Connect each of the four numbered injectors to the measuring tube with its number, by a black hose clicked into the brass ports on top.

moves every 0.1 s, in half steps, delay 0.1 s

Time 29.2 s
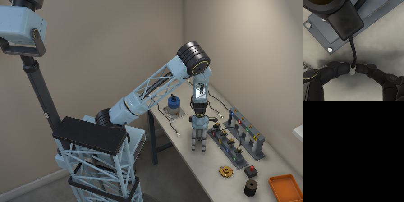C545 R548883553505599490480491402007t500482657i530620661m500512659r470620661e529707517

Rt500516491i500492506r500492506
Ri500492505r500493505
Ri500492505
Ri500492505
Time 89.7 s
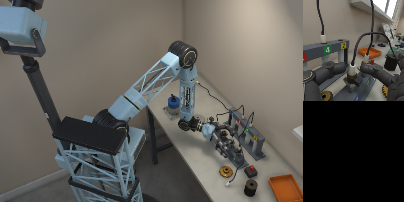C545 R588853523590507458458499409030t500472658i530612666m500525660r470613666e520733561

Ri500509493m500499500r500509493
Ri500504496
R486492506r500502498
R465478517i500501499
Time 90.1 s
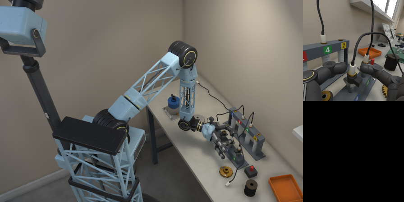C545 R588853523590507458458499409027t500473658i530623658m500524660r470624657e520733561

R437472523
R414478524
R406488518497500503500e470486523
R411494512495500509500
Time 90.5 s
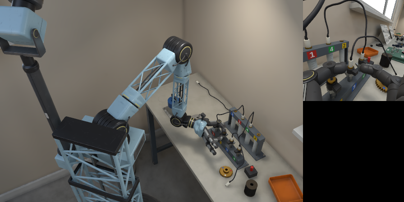C545 R574849528591508458458499409027t500473658i530625657m500524660r470624657e514728564

R429498505489500520500
R452498496481500537500
R471498484476498552500
R482496478479498557500
